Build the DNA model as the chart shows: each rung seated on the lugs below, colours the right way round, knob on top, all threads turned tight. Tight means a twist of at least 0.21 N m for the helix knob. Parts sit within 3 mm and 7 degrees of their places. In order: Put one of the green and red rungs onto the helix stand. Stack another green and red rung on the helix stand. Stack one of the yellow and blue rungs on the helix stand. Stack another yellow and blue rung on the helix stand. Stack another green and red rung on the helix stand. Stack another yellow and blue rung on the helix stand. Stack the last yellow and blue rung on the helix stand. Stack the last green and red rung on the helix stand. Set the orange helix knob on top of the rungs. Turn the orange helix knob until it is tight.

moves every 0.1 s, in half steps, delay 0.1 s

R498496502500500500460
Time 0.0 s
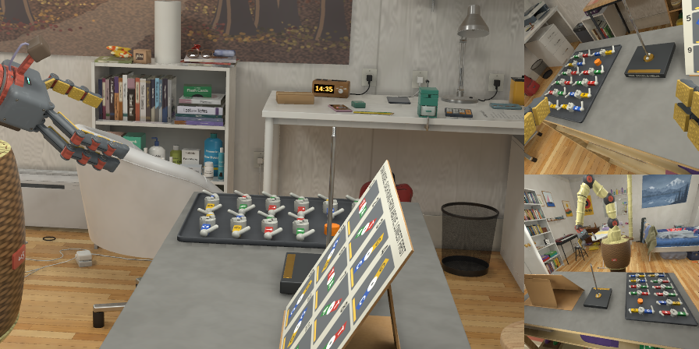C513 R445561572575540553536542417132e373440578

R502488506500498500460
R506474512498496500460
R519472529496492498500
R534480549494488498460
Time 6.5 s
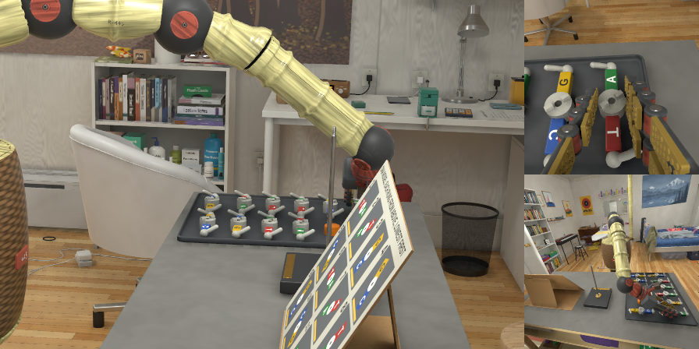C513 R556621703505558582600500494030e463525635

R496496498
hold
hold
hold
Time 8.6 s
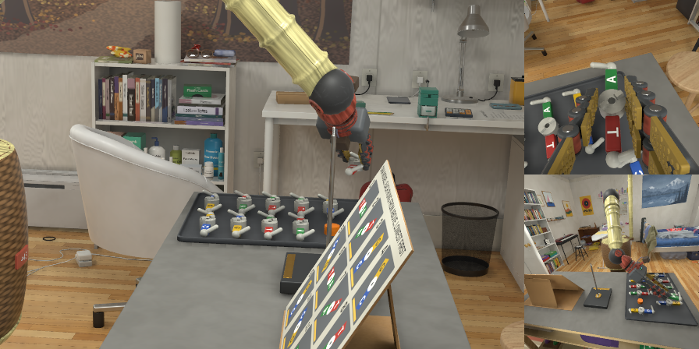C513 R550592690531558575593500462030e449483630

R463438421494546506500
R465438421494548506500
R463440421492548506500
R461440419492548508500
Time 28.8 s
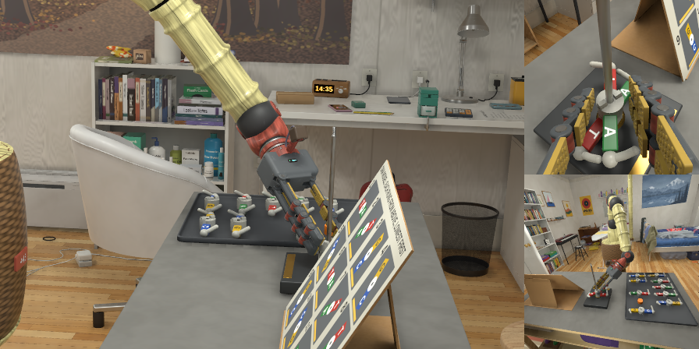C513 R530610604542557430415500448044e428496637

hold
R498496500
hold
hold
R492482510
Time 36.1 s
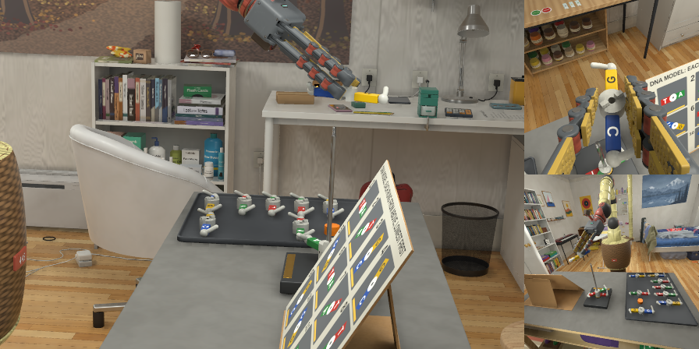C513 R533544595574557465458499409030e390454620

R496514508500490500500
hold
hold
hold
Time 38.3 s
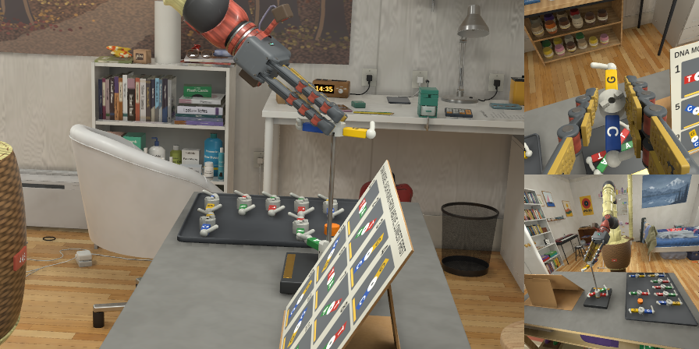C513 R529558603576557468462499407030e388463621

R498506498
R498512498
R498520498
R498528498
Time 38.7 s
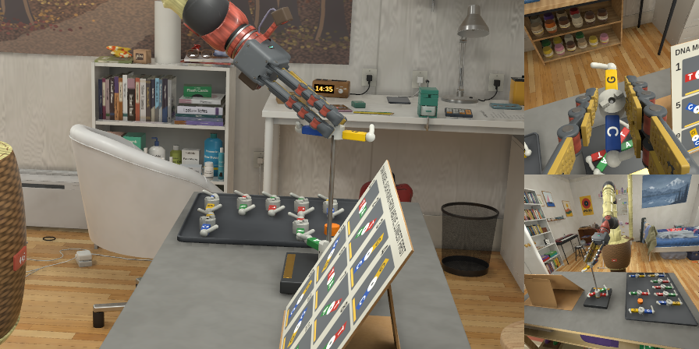C513 R529560603576557468462499407030e389465622

R498542498
R498558498e526536501
R498576498e540536501
R498586498e546538502
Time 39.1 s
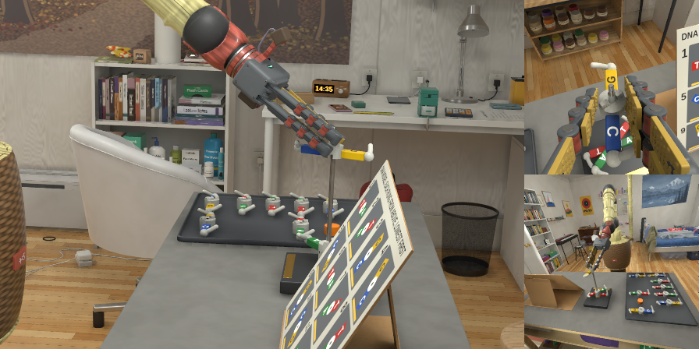C513 R529571603576557468462499408030e393471622

R498592498e552540502
R498588498e554540502
R498580498e552538502
R498570498e548536502
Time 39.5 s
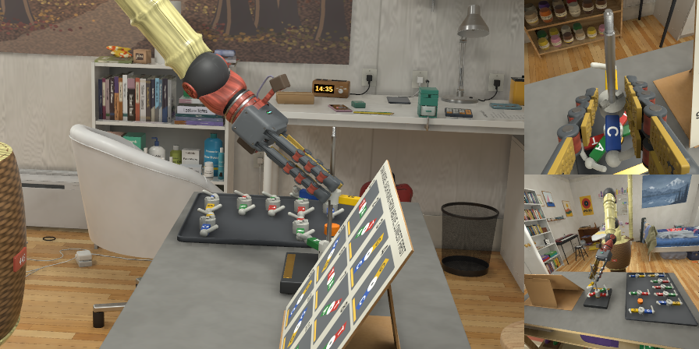C513 R529589603576557468462499408030e401477622

R498556498e540530501
R498540498
R498526498
R498516498500500498514
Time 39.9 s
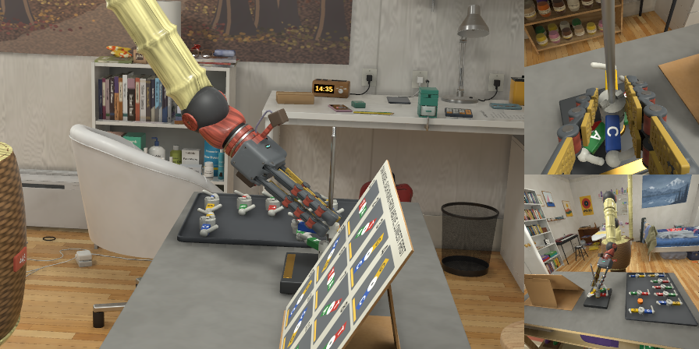C513 R529603603576557468462499408030e409484622

R498508498
hold
hold
hold
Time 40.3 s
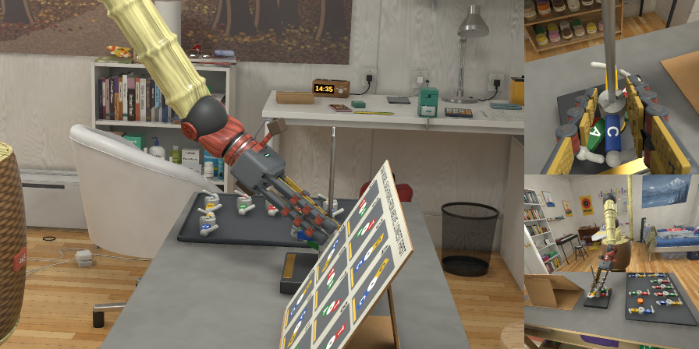C513 R530605603576556468462499408039e409486623

Re510494498
hold
hold
hold
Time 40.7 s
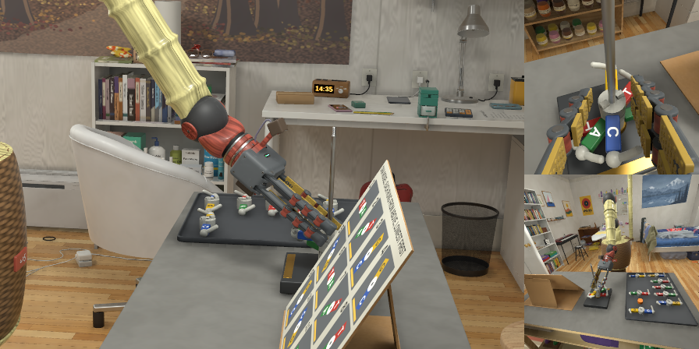C513 R529605603576556468462499408044e409485623

R482480503
R466462511502500502500
R451444518504498508500
R445440524507496516500
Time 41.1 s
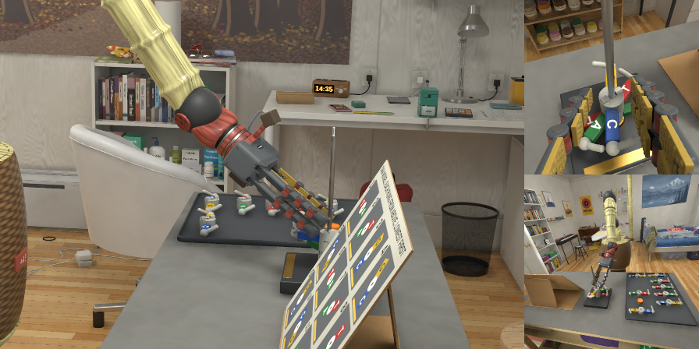C513 R525600605576558469462500407045e406482623

R455448527509494524500
R471464527509490528500
R485478526509488526500
R491484522507488522500
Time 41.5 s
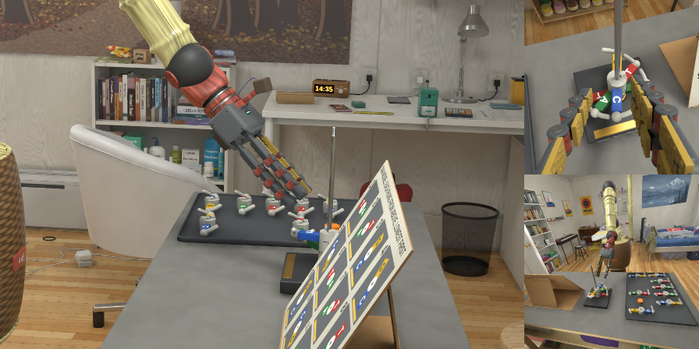C513 R517591611567571477468499405045e401465623

R491486520507488520500
R489486520505488518500
R491488520503488516500
R495490524504486514500
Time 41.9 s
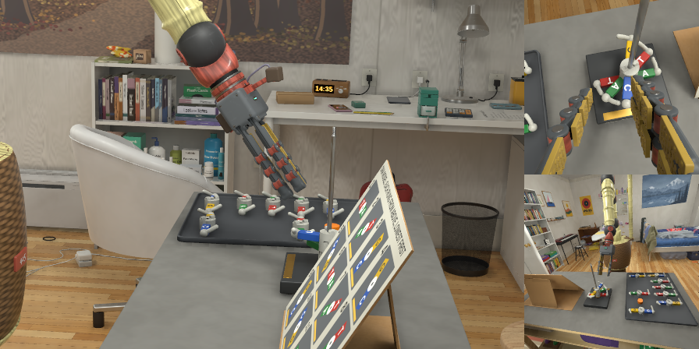C513 R515588616557581486477499403045e409451623

R499492528504482510500
R501494532502480508500
R503494536502478506500
R505494538502478506500
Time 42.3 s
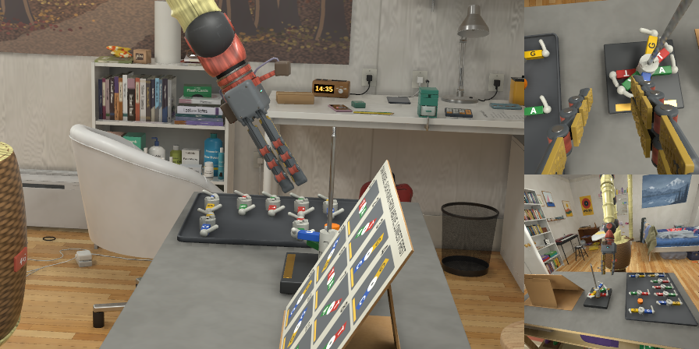C513 R516587623553585494491499400045e414446623

R505494536502478504500
R507498534502478502500
R507496536500478500500
R507496542500474498500
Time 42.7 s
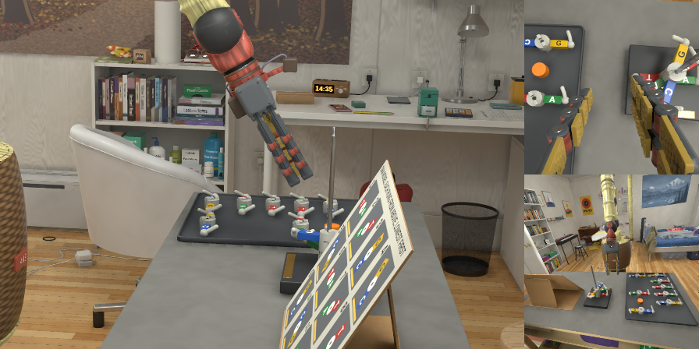C513 R518587630552586502505500400045e418444624

R510496548502470498500
R512500554502468496500
R518502563504464492500e526518507
R522500573506458488500e530522507
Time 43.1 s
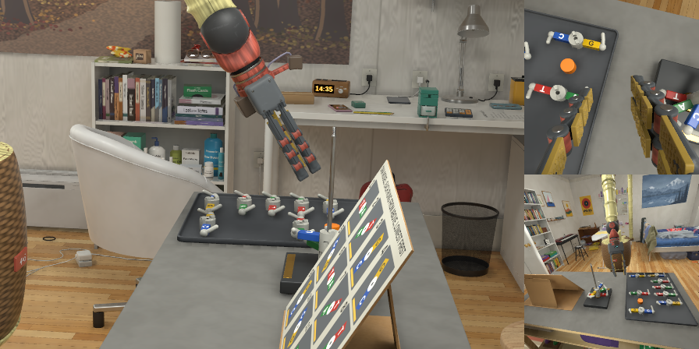C513 R521587643552584516530499405044e421446626

R525500579509452482500e538528505
R527502587513448480500e544536503
R527504589517448479500e552546502
R527506589519448481500e558554500
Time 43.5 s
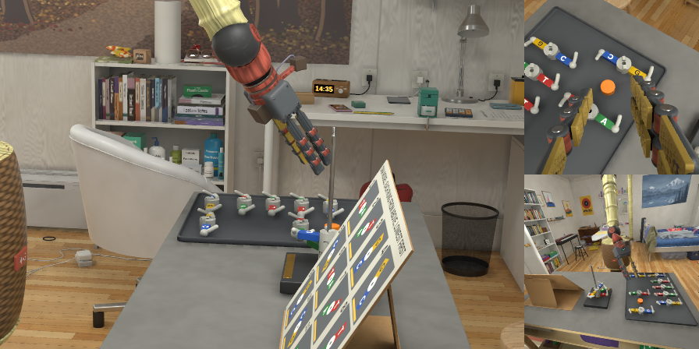C513 R528588662552575541562500421045e428452628

R529508589519448483500e566564500
R529510589518446487500e570574502
R527518589518446489500e574586506
R525526587516446493500e576598513
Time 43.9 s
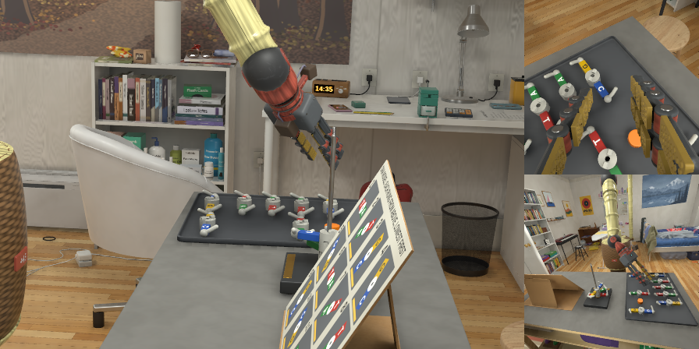C513 R534591681538564567587500451045e441465629

R523538583514448494500e577612517
R523548579512450496500
R518556565508458498500
R512556548504468498500
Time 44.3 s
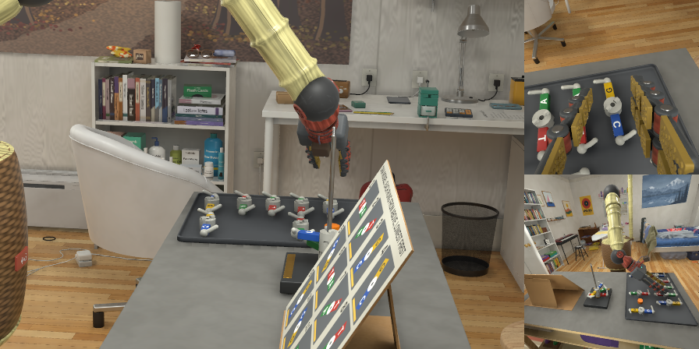C513 R539602698512558580599500485044e455488633

R505548528502480498500
R500536514502492500500
R498516502502498500500
R498504498
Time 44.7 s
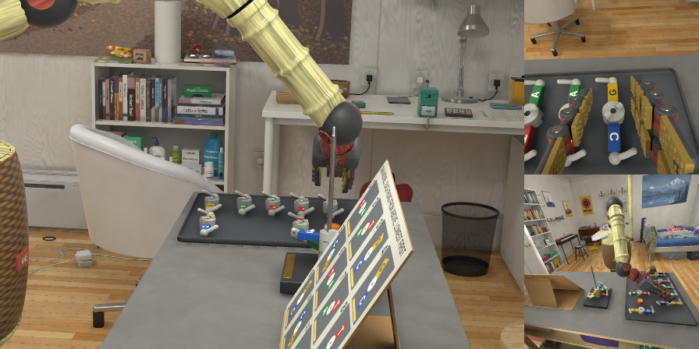C513 R540610702504558582600501495045e460499635

hold
hold
R500510502
R500526506
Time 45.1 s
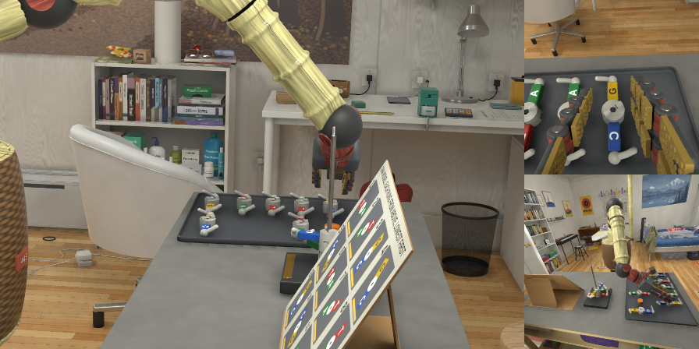C513 R541611702504557582600500495045e460500635

R498536506500502500500
R498534506
R498526504
R496520502
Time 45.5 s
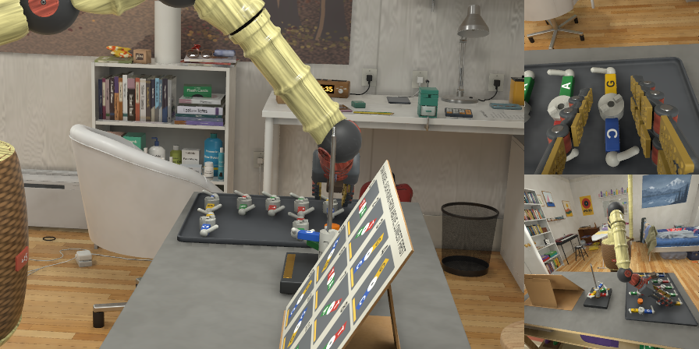C513 R541619704505557582600500494045e462506636

R496508500
R498498500
hold
R498496500500500500460
R498496498500500500460
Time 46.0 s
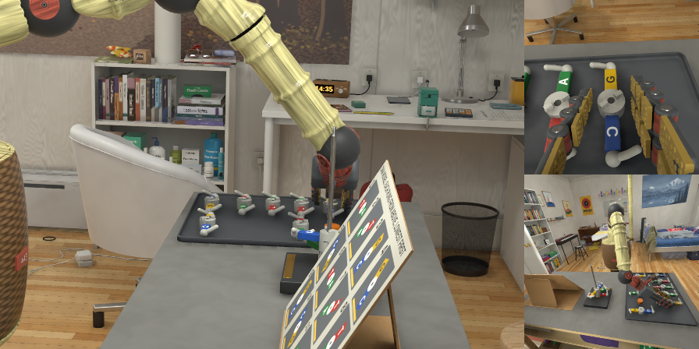C513 R541621704505558582600500494044e462508637

R498496498500500498460
hold
R496494498500500500500
R496494498500500500461
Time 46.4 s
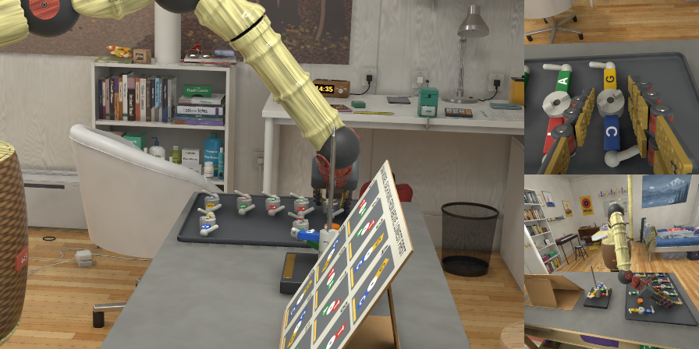C513 R541621704505558582600500494035e462507637

hold
hold
hold
hold
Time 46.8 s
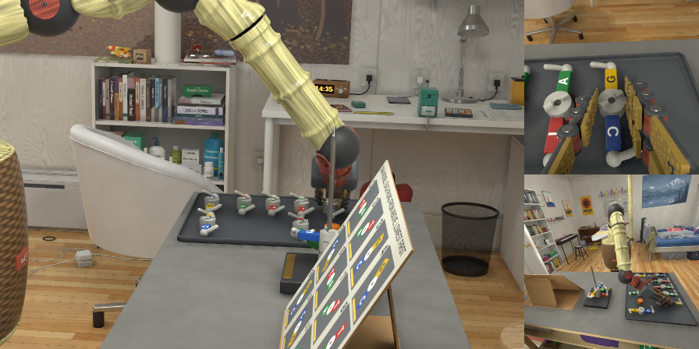C513 R541621704505558582600500494031e462507637

hold
hold
R498474500
R498452498
R500428492
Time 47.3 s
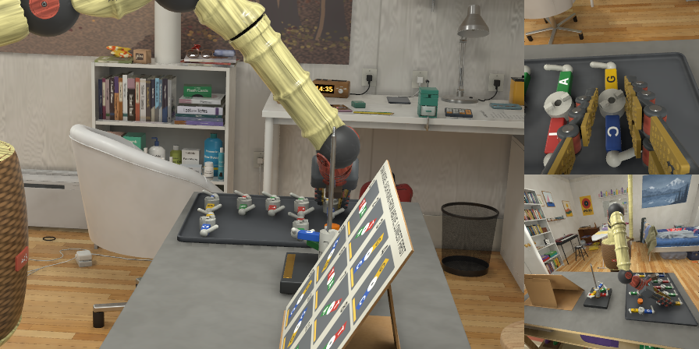C513 R541620704505557582600500494030e462506637

R503418480500502500500
R511404460500506500500
R516398441500508502500
R519396425500512502500
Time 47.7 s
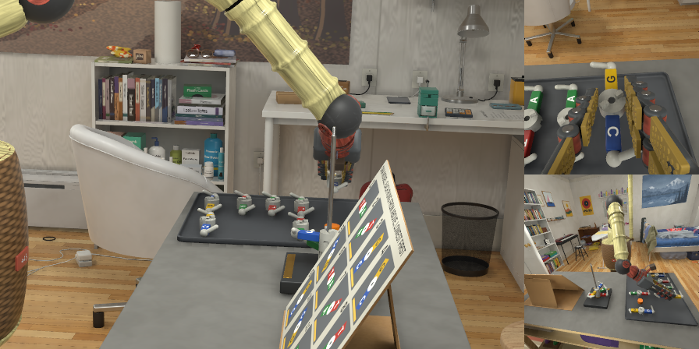C513 R542603700508558581600499491030e458493634

R517402419500516500500
R513412410500520500500
R509420406500524500500
R505426402500528500500
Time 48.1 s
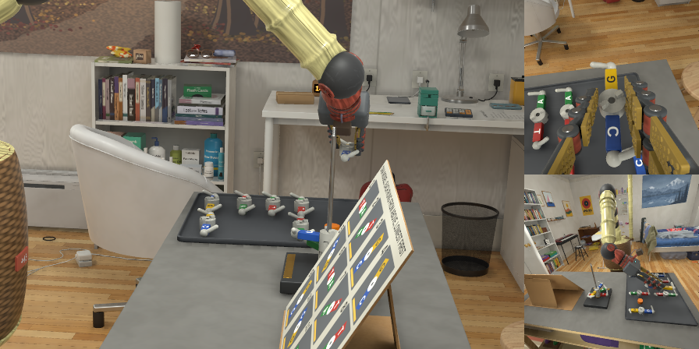C513 R546581681519558579597500477030e449474622

R503430400500530500500
R501434398500530500500
R499438396500532500500
R499442396500534500500
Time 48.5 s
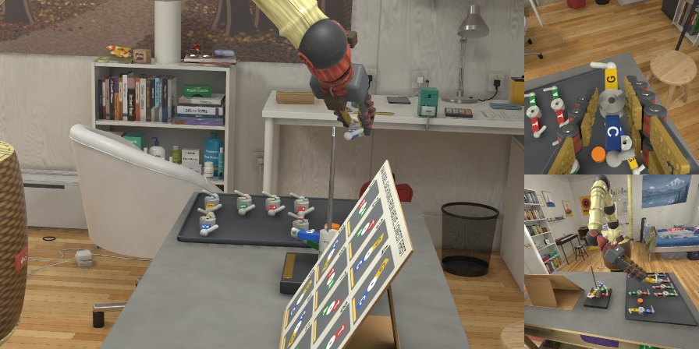C513 R547569662534557574591499459030e441464616

R499444396498534500500
R497446396498534502500
R496446394500536502500
R496448394500536500500
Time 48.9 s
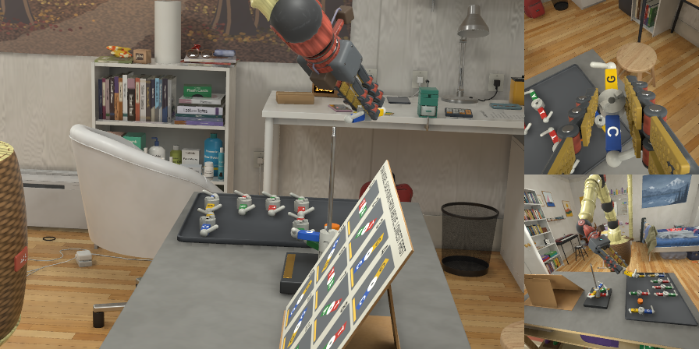C513 R547557640552557564578500437030e429453609

R493450396498536500500
R489454396498538500500
R487460398498540500500
R481470409500540500500
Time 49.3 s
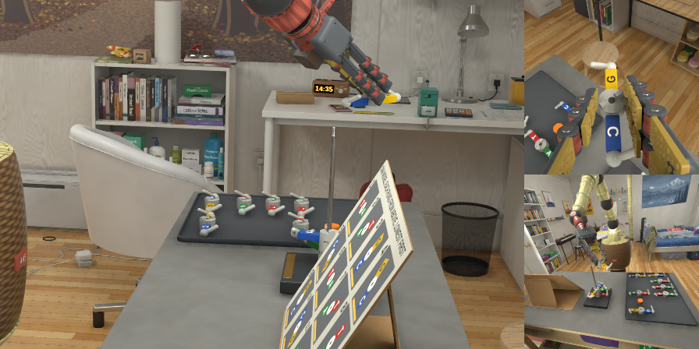C513 R546546615568557545555500417030e415442604

R475482423500538500500
R466502443498536500500
R459516459498532502500
R461524479498522502500
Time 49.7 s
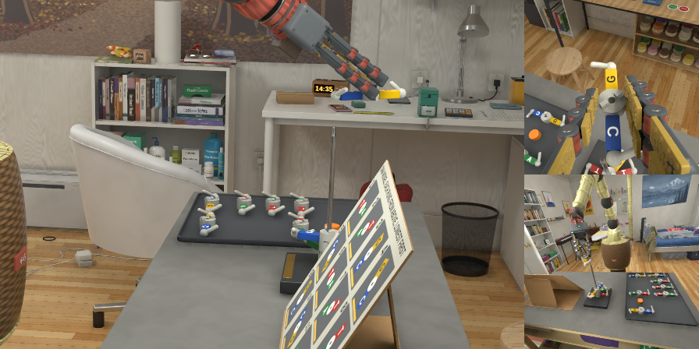C513 R540544600578557525531500405030e407438605

R470522495498512502500
R484516501500506500500
R494504502500502500500
hold
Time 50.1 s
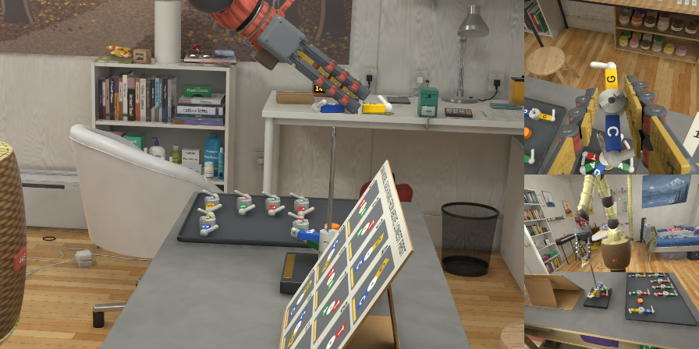C513 R535549598580558518523499403030e406437606

hold
hold
hold
R498496502
hold
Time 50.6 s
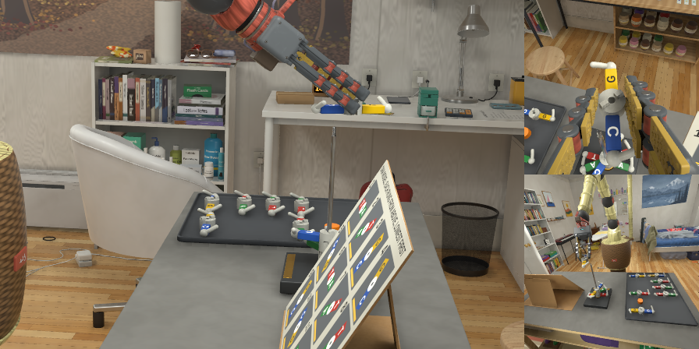C513 R535548598579558518523499403030e406437606

hold
hold
R486502506
R474508513
R469510515
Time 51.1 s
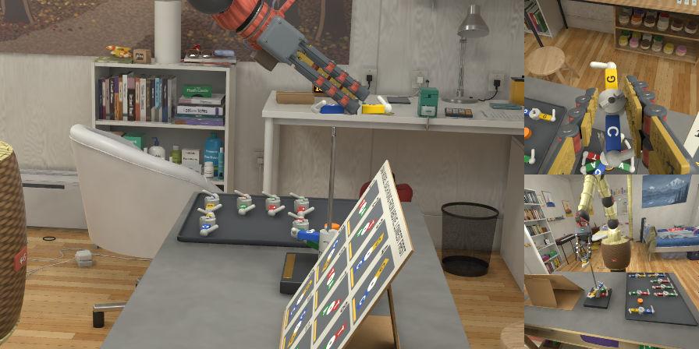C513 R534549599579558518523499403030e404437607

R472510513
R482514509
R490518506
R496516500
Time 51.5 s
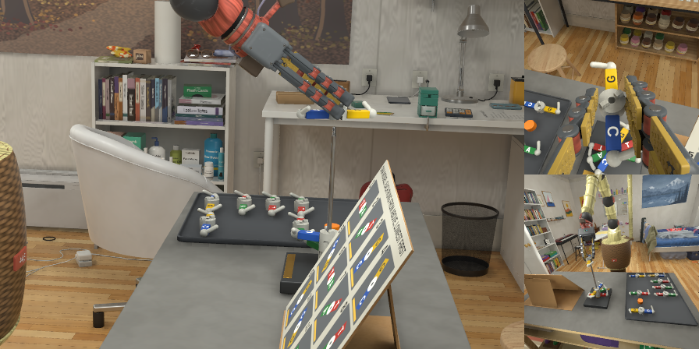C513 R529552602580558518523499403030e404437607

R498514498
R496512500
R496510500
R496510500
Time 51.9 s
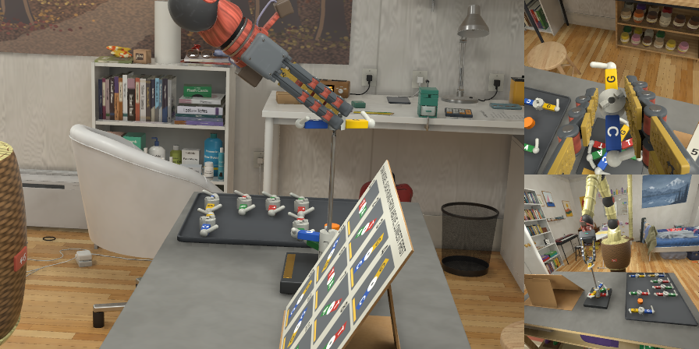C513 R529556602579558518523499403030e406438607

R498510500
hold
hold
hold
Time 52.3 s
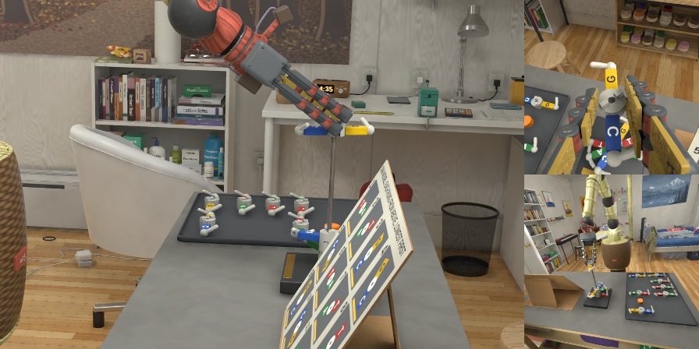C513 R529558602579558518523499403030e407439607

R496500500
R496502500
R496508498
R498514498
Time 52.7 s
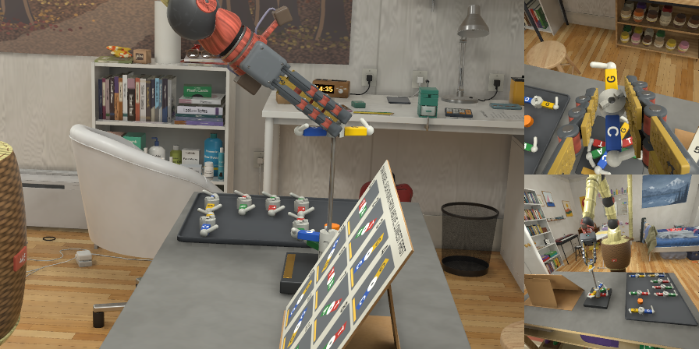C513 R529559602579558518523499403030e408440606

R498522500
R498530500
R498550500500500500500
R498570500
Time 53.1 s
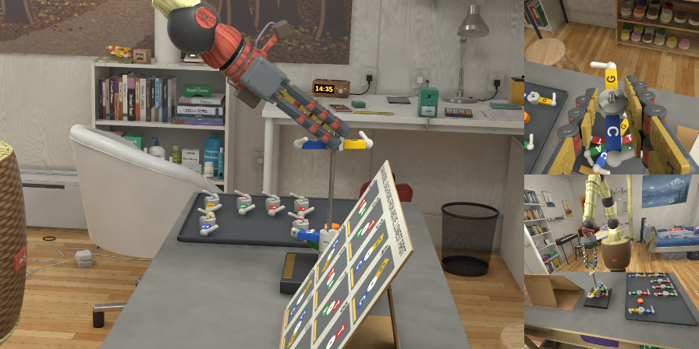C513 R529567602579558518523499403030e413443605

R498588500
R498592500
R496590500
R496582502
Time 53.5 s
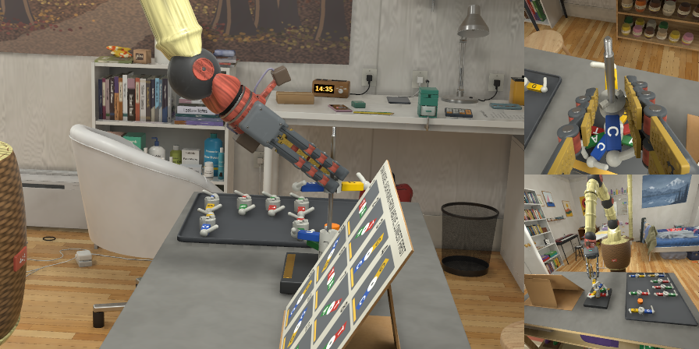C513 R529587602579558519523499403030e425455602

R496566502
R496548500
R496530500
R496520500500500500514
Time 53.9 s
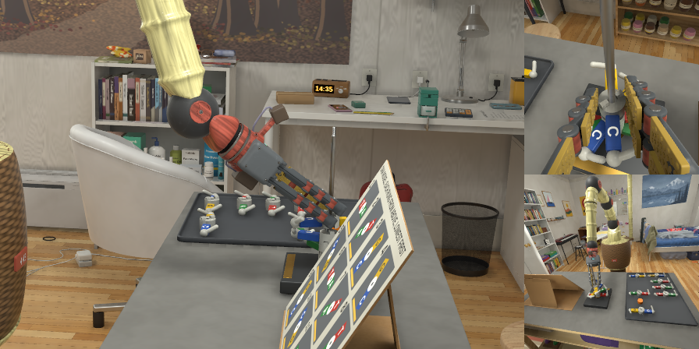C513 R529599602579558518523499403030e432463600

R498508500
hold
hold
hold
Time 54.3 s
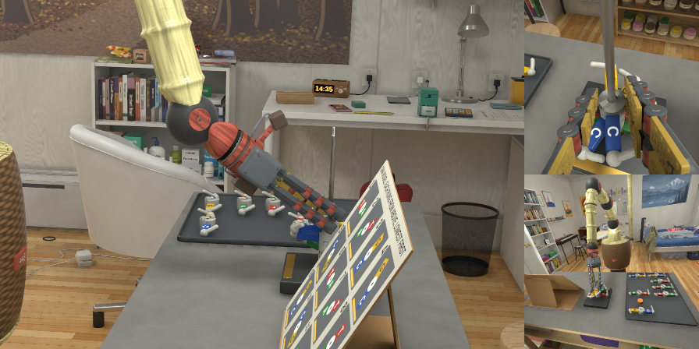C513 R529599602580557518523499403031e432464600

hold
hold
hold
hold
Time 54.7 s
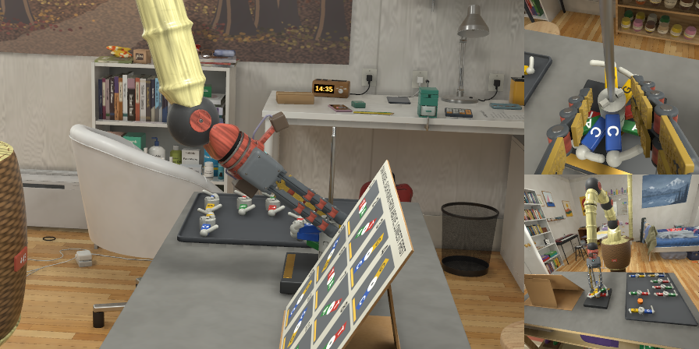C513 R529600602579558518523499403045e433464600

hold
hold
R484482497
R466464495
R450446490
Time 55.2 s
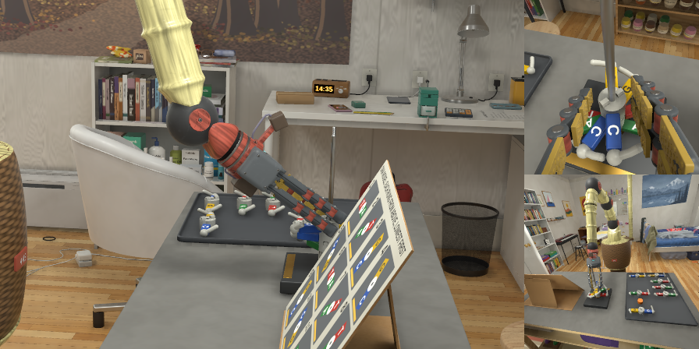C513 R528598601579558518523499403045e429461600

R444440494500496500500
R450438512500490502500
R459440537500484506500
R472444561498474508500
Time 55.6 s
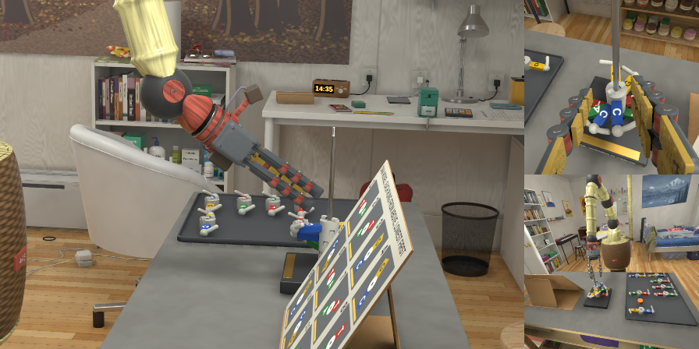C513 R518588601579558520526499403045e420453600

R483448577498464510500
R501460586496456510500
R521472587494452510500
R537488583494448512500
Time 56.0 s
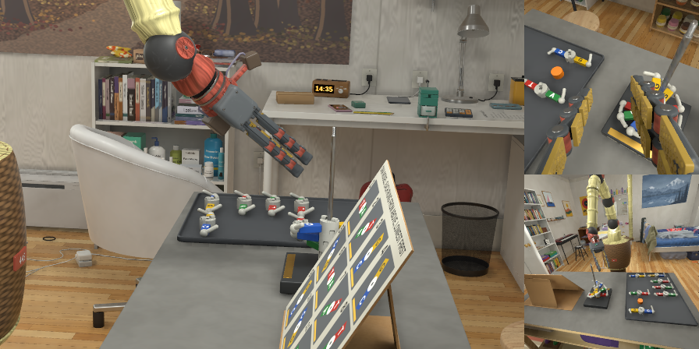C513 R515577619566564539551499414045e415444606

R547500580494448512500
R553510576492448510500
R556518574492450508500
R558530570490454506500
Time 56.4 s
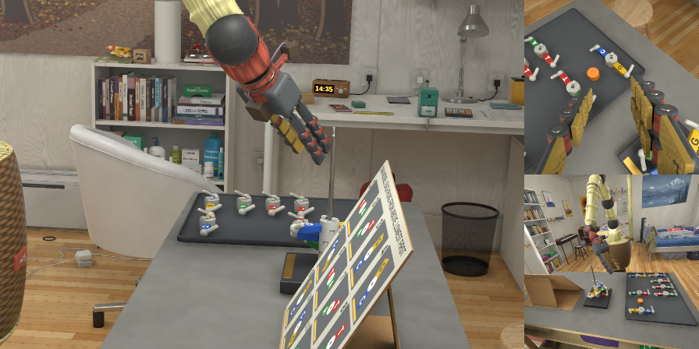C513 R525578636542572555579500439045e428452610

R562540570490456506500
R564548568492458504500
R566554564492462502500
R564562560492466500500
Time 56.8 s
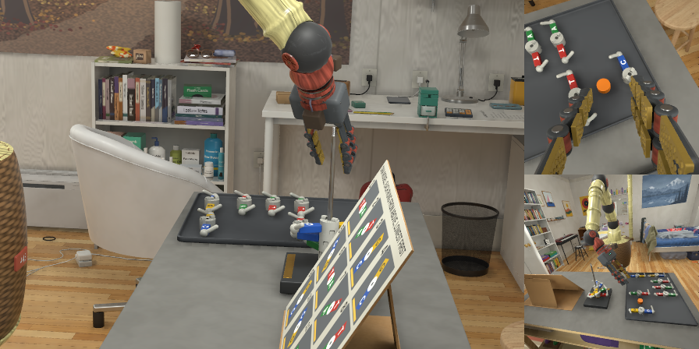C513 R539588651520578559595501468045e445470616

R560564556494468500500
R550566548494472500500
R539560535496480498500
R523548521498488498500
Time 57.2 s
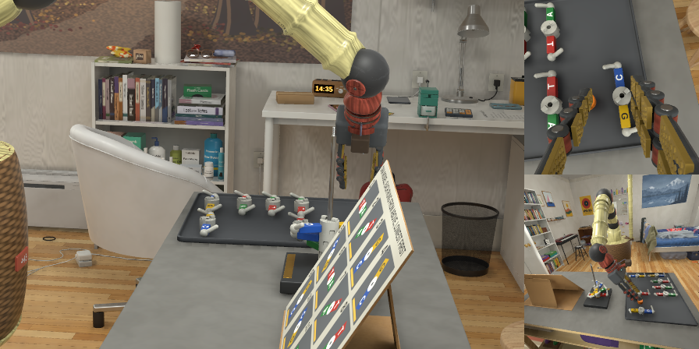C513 R551601661506581558599501488045e456488621

R510532508
R502514502
R498502500
R498496500500500498500
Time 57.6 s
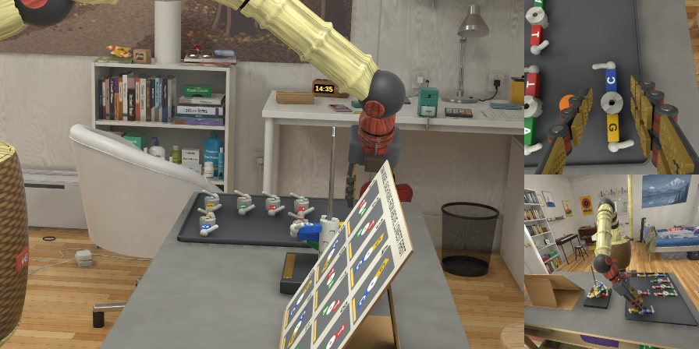C513 R554609664503582557600501494045e460499623

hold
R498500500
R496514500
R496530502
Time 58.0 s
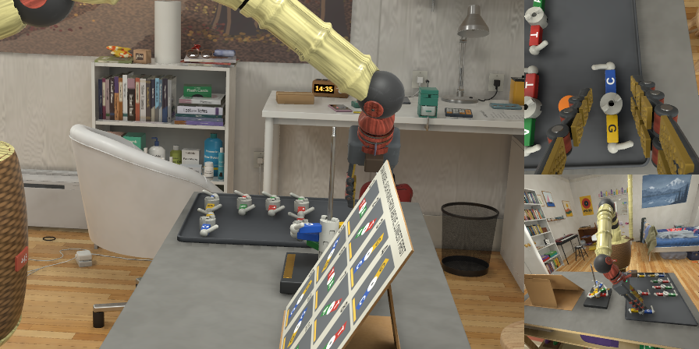C513 R554610665503582557600500494045e461500623

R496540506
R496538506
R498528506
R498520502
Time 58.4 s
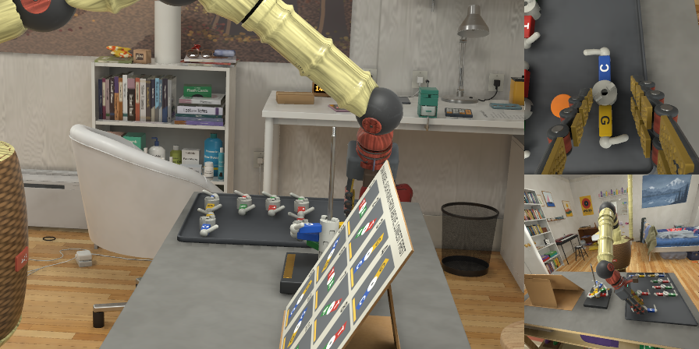C513 R554619666503582557600500494045e462506624

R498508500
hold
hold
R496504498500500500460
